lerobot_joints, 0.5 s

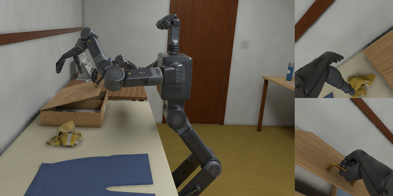R joints 38 60 -29 131 33 -77 50, 477 -271 1048, 35 0 -94, 94 0 35, 5, tips 16 36 124, 23 57 126, 3 57 125, -12 57 122, -27 53 109. L joints 85 20 -46 84 45 -106 42, 578 117 1179, 0 0 -100, -100 0 0, 96, tips 15 12 123, 21 -106 124, 4 -106 125, -13 -107 122, -28 -104 102. Torso joints 323. Base. Camera 277 1745 1447, -8 -97 -24, -100 7 5
{"right_j1.pos": 37.8, "right_j2.pos": 59.6, "right_j3.pos": -28.6, "right_j4.pos": 131.2, "right_j5.pos": 32.9, "right_j6.pos": -77.4, "right_j7.pos": 50.0, "right_grip.pos": 6, "right_thumb_x.pos": 15.9, "right_thumb_y.pos": 36.5, "right_thumb_z.pos": 124.1, "right_index_x.pos": 23.5, "right_index_y.pos": 56.5, "right_index_z.pos": 126.1, "right_middle_x.pos": 3.5, "right_middle_y.pos": 57.3, "right_middle_z.pos": 125.4, "right_ring_x.pos": -12.2, "right_ring_y.pos": 57.4, "right_ring_z.pos": 122.4, "right_little_x.pos": -27.3, "right_little_y.pos": 52.6, "right_little_z.pos": 109.3, "left_j1.pos": 84.9, "left_j2.pos": 19.8, "left_j3.pos": -46.2, "left_j4.pos": 84.3, "left_j5.pos": 45.3, "left_j6.pos": -105.6, "left_j7.pos": 41.8, "left_grip.pos": 100, "left_thumb_x.pos": 15.1, "left_thumb_y.pos": 12.0, "left_thumb_z.pos": 123.1, "left_index_x.pos": 21.1, "left_index_y.pos": -105.7, "left_index_z.pos": 124.2, "left_middle_x.pos": 4.0, "left_middle_y.pos": -106.2, "left_middle_z.pos": 125.3, "left_ring_x.pos": -12.5, "left_ring_y.pos": -106.9, "left_ring_z.pos": 121.5, "left_little_x.pos": -28.1, "left_little_y.pos": -104.4, "left_little_z.pos": 102.2, "t1.pos": 323.5, "forward.pos": 0.0, "left.pos": 0.0, "turn_left.pos": 0.0}

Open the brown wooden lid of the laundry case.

{"right_j1.pos": 42.4, "right_j2.pos": 58.1, "right_j3.pos": -28.5, "right_j4.pos": 129.5, "right_j5.pos": 36.6, "right_j6.pos": -80.5, "right_j7.pos": 47.9, "right_grip.pos": 0, "right_thumb_x.pos": 18.3, "right_thumb_y.pos": 63.5, "right_thumb_z.pos": 112.1, "right_index_x.pos": 20.2, "right_index_y.pos": 39.2, "right_index_z.pos": 118.8, "right_middle_x.pos": 4.1, "right_middle_y.pos": 49.9, "right_middle_z.pos": 121.9, "right_ring_x.pos": -12.2, "right_ring_y.pos": 51.3, "right_ring_z.pos": 119.4, "right_little_x.pos": -27.0, "right_little_y.pos": 53.2, "right_little_z.pos": 109.3, "left_j1.pos": 84.8, "left_j2.pos": 19.8, "left_j3.pos": -46.2, "left_j4.pos": 84.6, "left_j5.pos": 45.3, "left_j6.pos": -105.7, "left_j7.pos": 42.0, "left_grip.pos": 100, "left_thumb_x.pos": 15.1, "left_thumb_y.pos": 12.0, "left_thumb_z.pos": 123.1, "left_index_x.pos": 21.1, "left_index_y.pos": -105.7, "left_index_z.pos": 124.2, "left_middle_x.pos": 4.0, "left_middle_y.pos": -106.2, "left_middle_z.pos": 125.3, "left_ring_x.pos": -12.5, "left_ring_y.pos": -106.9, "left_ring_z.pos": 121.5, "left_little_x.pos": -28.1, "left_little_y.pos": -104.4, "left_little_z.pos": 102.2, "t1.pos": 323.6, "forward.pos": 0.1, "left.pos": 0.0, "turn_left.pos": 0.0}
